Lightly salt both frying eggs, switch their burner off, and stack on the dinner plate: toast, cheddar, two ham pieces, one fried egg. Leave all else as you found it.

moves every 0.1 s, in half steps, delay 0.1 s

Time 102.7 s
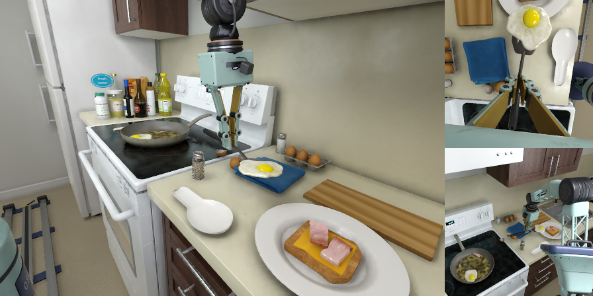C521 R507554394510599505417511445007e405405354

R564526421502498501500
R557528425505500503500
R553526431508500502500
R543522440510500503500
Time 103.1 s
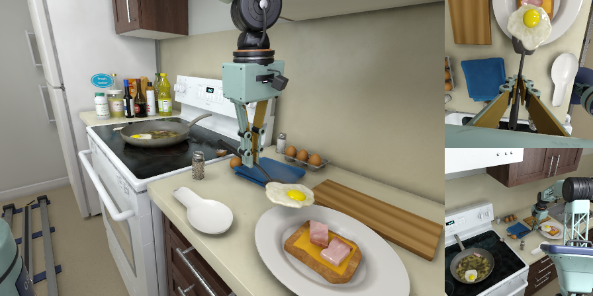C521 R520560377507599510418511444007e417409348

R536516452511500504500
R526510464510500506500
R517504475510502506500
R509500485507502504500
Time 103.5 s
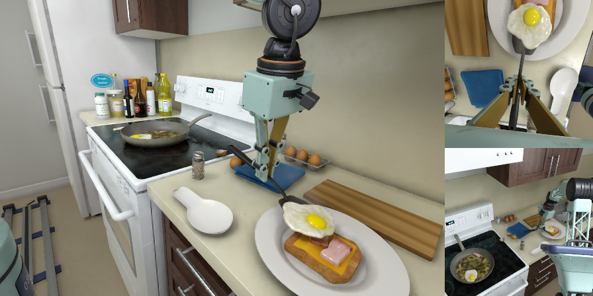C521 R528563367502598519418512445007e428414340

R505496491506500501500
R504490498507500504500
R505486496509500505500
R504484493509500508500
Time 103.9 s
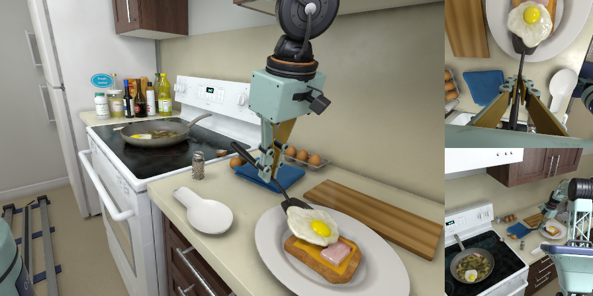C521 R529562366499597525417513446007e431415337

R504484493510500506500
R505490496507500504500
hold
hold
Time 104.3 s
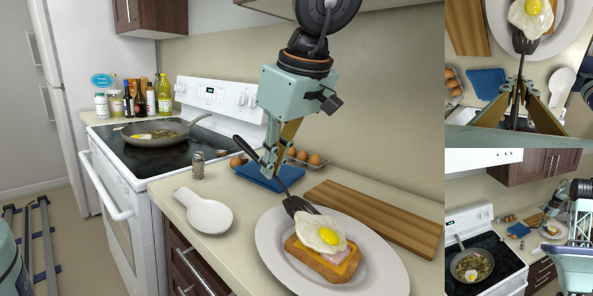C521 R530559364495595530417513446007e433417335

hold
R500500500500500500500
R498500499
R499496495503500502500
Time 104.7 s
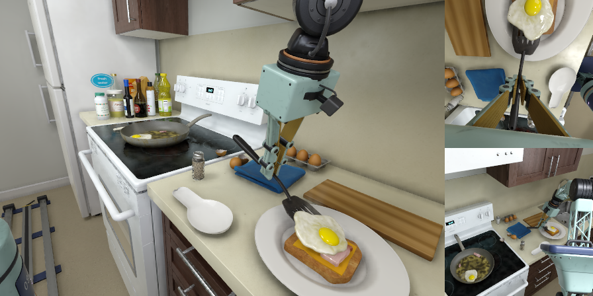C521 R530559364495595530417513446007e433417334

R498490492505500503500
R497490489507500504500
R497490489505500503500
hold
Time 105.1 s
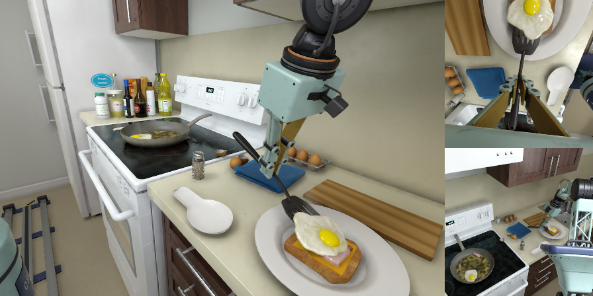C521 R529558363493594534416513447007e434417332

hold
R500500500
hold
R501500498500500500500
R502500497
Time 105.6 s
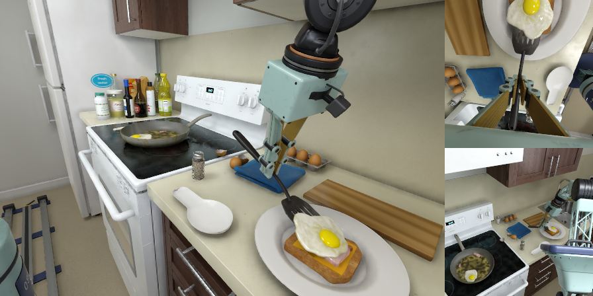C521 R529557362492594535416513447007e434417332

R503498495502500501500
R506496494
R507498492502500501500
R507498492
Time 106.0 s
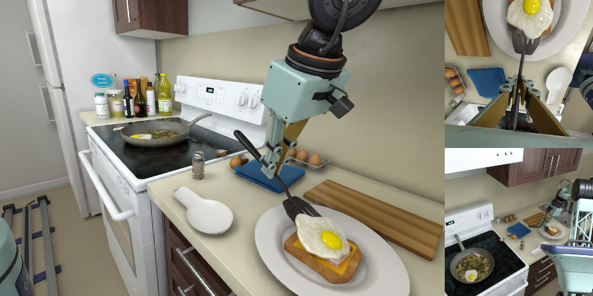C521 R530557361492593535416513447007e435418331

R506498494
R504498498500500500500
hold
hold
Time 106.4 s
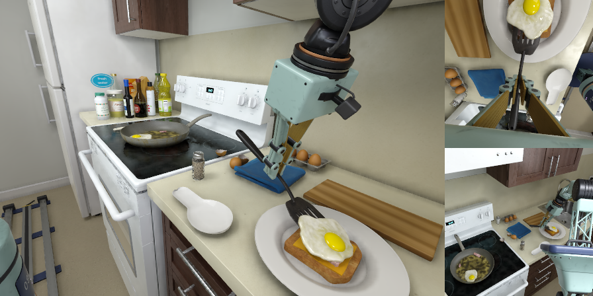C521 R531557360491593536416513447007e436418330

hold
R494498506
R488494516502500501500
R479490532
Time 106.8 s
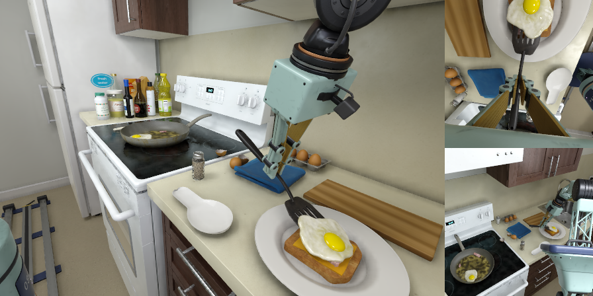C521 R530556361491593536416513447007e436418330

R472488544501500503500
R463484555
R465482558
R486484550499498497500
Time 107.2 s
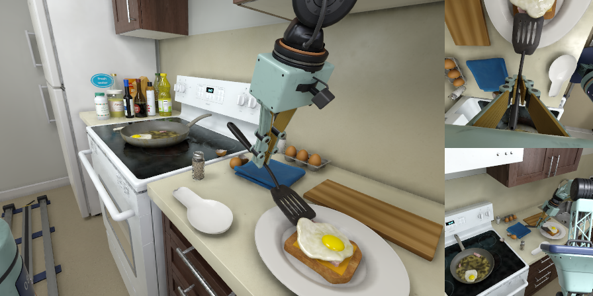C521 R523554371490593536416512448007e431415334

R513492536496498495500
R551504516491498495500
R580514503491498492500
R598520496489498491500
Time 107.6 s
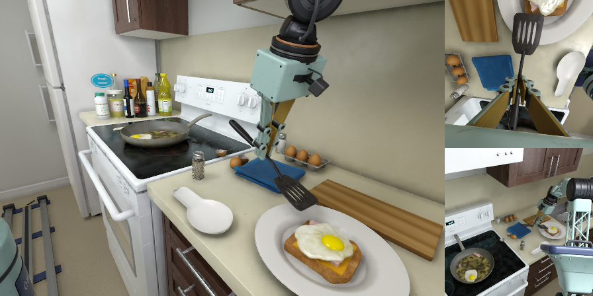C521 R529553378493595531417512445007e430415339

R603522492489498487500
R605524493489498487500
R601522491489498487500
R603522492488498486500
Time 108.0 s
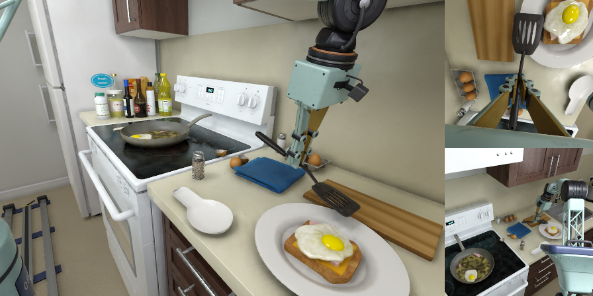C521 R551557376497597523419512442007e445425343

R603522492489498484500
R605524493489498484500
R604524490488498486500
R605522493488498486500
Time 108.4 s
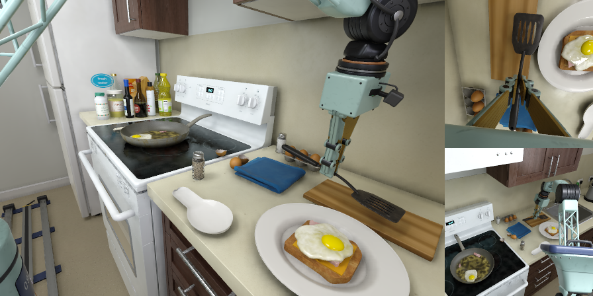C521 R574562375504599515421512439007e459436346

R603522496488498486500
R601522507490498485500
R598522519492498486500
R597520533493500489500
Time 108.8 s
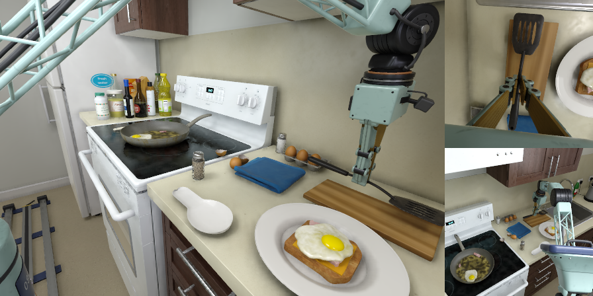C521 R596567375510599507423512437007e473451350

R595520543495500490500
R589522546496498491500
R584522543496498491500
R576528541
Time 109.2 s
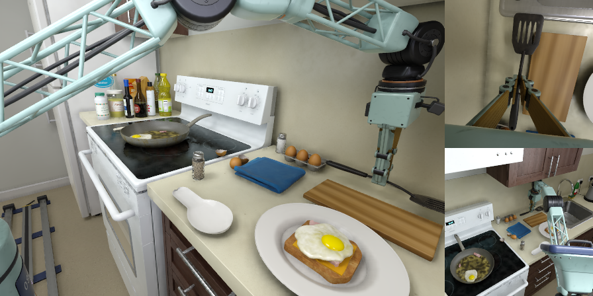C521 R615571384514599503424512436007e487472358

R562538537499500495500
R543538526
R526536518
R513526510500500496500
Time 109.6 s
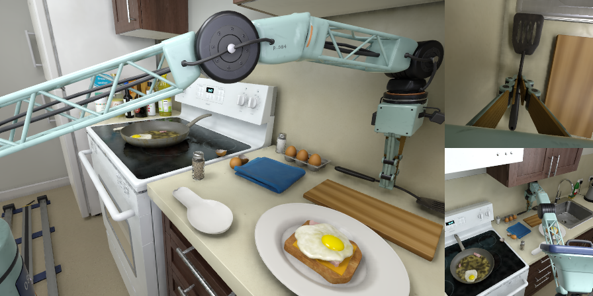C521 R627579391515599501425512435007e498495364

R507516504502500497524
R500504500501500498500
R501502498
hold
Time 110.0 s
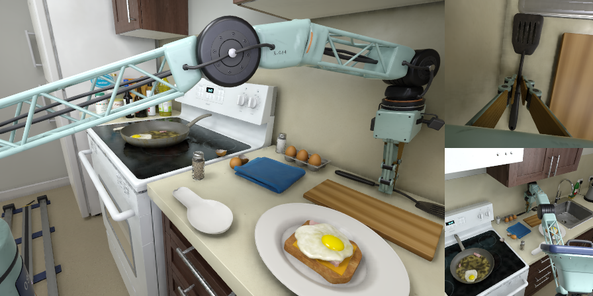C521 R628582392517599501425514436018e498497364

hold
hold
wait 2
R498492499
R494480499500500500538
